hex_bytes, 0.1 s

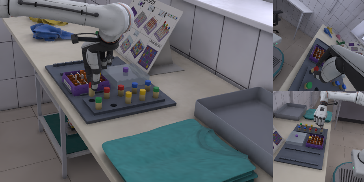R -122 508 1105, -2 100 4, -40 -4 92, 7, tips 22 45 177, 23 83 178, 9 62 98, -14 57 88, -30 57 79. Base. Camera 1460, 2 43 90, 100 -5 0

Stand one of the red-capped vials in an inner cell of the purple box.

7D788B76F8008007C7FFF800800800800800800800800800800800800800800800800800800
